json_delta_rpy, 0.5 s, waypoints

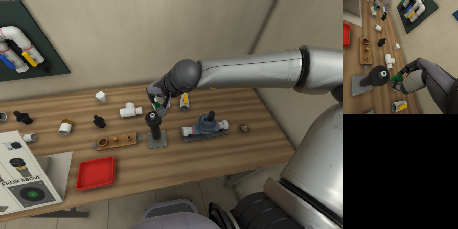R 438 -15 223, 1 0 -100, 77 64 0, 10, tips 13 23 104, 13 54 105, 6 38 53, -8 36 47. Base. Head -9 55. Camera 121 -13 623, 56 -9 -82, -16 -99 0

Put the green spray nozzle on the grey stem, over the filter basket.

{"arm": {"position": {"x": -2.0, "y": 1.3, "z": -0.5}, "rotation": {"roll": 0.2, "pitch": 0.1, "yaw": 0.6}, "grip": 0.00, "thumb": {"thumb_x": 0.1, "thumb_y": 4.2, "thumb_z": -1.1}, "index": {"index_x": 0.0, "index_y": -5.0, "index_z": -1.0}, "middle": {"middle_x": 0.0, "middle_y": -1.0, "middle_z": 2.0}, "ring": {"ring_x": 0.0, "ring_y": -1.0, "ring_z": 2.1}}}
